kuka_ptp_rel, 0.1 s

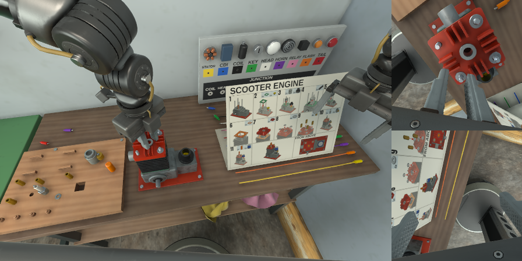R joints 140 46 -131 125 -70 25 -150, 428 -342 266, 0 0 -100, -76 -65 0, 110. L joints 120 20 -109 132 -66 15 78, 392 138 210, 0 0 -100, 85 -53 0, 23. Torso joints 743. Base. Camera 124 3 607, 61 3 -79, 5 -100 0

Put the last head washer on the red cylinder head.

R: PTP_REL {A1 0.08, A2 0.16, A3 -0.04, A4 0.11, A5 -0.03, A6 -0.04, A7 -0.05}
L: PTP_REL {A1 0.09, A2 0.23, A3 0.02, A4 0.23, A5 -0.09, A6 0.02, A7 -0.01}
